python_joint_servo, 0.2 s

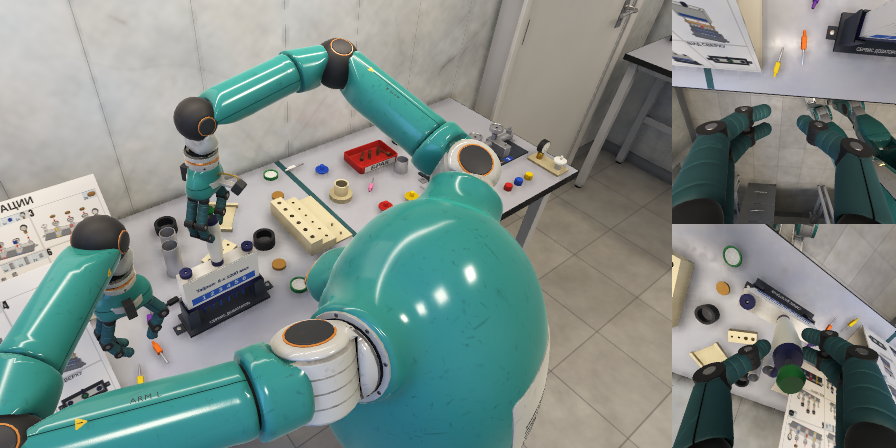R joints 118 36 -85 90 113 -82 -28, 428 28 252, -2 4 -100, -25 97 4, 33, tips 0 -23 144, 12 27 147, -12 25 146. L joints 79 81 -58 123 -82 91 -48, 382 267 193, 0 1 -100, -32 -95 0, 28, tips 0 23 145, 12 -22 146, -12 -22 146. Torso joints 474. Base. Camera -146 509 924, 38 -63 -67, -84 -55 4
right.servo_j([2.063, 0.633, -1.488, 1.578, 1.970, -1.430, -0.486])
right.gripper.move(0.033)
right.move_thumb(0.000, -0.023, 0.144)
right.move_index(0.012, 0.027, 0.147)
right.move_middle(-0.012, 0.025, 0.146)
left.servo_j([1.379, 1.418, -1.012, 2.139, -1.433, 1.597, -0.845])
left.gripper.move(0.028)
left.move_thumb(0.000, 0.023, 0.145)
left.move_index(0.012, -0.022, 0.146)
left.move_middle(-0.012, -0.022, 0.146)
torso.move(0.474)
base.move(0.000, 0.000, 0.000)

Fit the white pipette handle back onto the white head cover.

right.servo_j([2.119, 0.647, -1.478, 1.547, 2.023, -1.473, -0.510])
right.gripper.move(0.055)
right.move_thumb(0.000, -0.036, 0.145)
right.move_index(0.012, 0.035, 0.147)
right.move_middle(-0.012, 0.035, 0.146)
left.servo_j([1.383, 1.420, -1.010, 2.141, -1.431, 1.598, -0.844])
left.move_middle(-0.012, -0.021, 0.147)
torso.move(0.473)
